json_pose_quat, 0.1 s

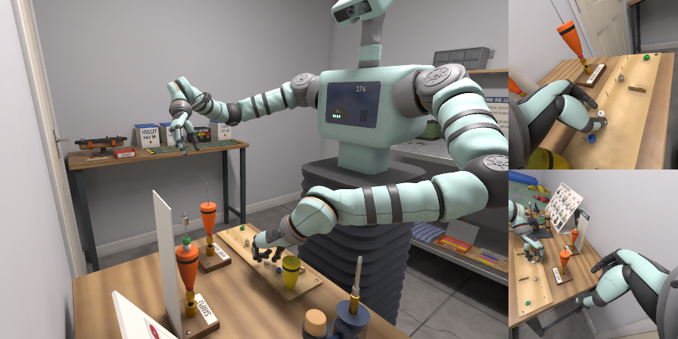R 537 -178 249, -24 35 -91, 82 57 0, 32, tips 13 9 105, 13 70 106, 5 36 62. L 473 99 27, -20 -28 -94, -82 58 0, 12, tips 13 -22 104, 12 -56 105, 5 -36 62. Base. Camera 812 530 407, -55 -79 -28, -82 57 1
{"right": {"position": [0.537, -0.178, 0.249], "rotation": [0.191, -0.452, -0.865, -0.100], "gripper": 0.032, "thumb": [0.013, 0.009, 0.105], "index": [0.013, 0.070, 0.106], "middle": [0.005, 0.036, 0.062]}, "left": {"position": [0.473, 0.099, 0.027], "rotation": [0.158, 0.453, -0.874, 0.079], "gripper": 0.012, "thumb": [0.013, -0.022, 0.104], "index": [0.012, -0.056, 0.105], "middle": [0.005, -0.036, 0.062]}, "base": [0.000, 0.000, 0.000]}

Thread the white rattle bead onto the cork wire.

{"right": {"thumb": [0.013, 0.008, 0.105], "middle": [0.005, 0.037, 0.062]}, "left": {"position": [0.472, 0.098, 0.021], "rotation": [0.157, 0.454, -0.874, 0.080], "thumb": [0.013, -0.021, 0.104]}}
